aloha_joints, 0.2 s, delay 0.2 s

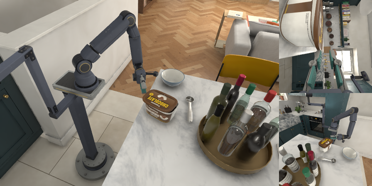R joints -53 52 -3 122 112 -91 83, 432 56 105, 48 -87 0, 0 0 100, 21. Camera 657 -636 746, -25 69 -68, 94 35 2
[-0.918, 0.905, -0.044, 2.126, 1.957, -1.582, 1.456, 0.22]

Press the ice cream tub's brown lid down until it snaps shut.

[-0.897, 0.908, -0.062, 2.107, 1.925, -1.570, 1.437, 0.22]
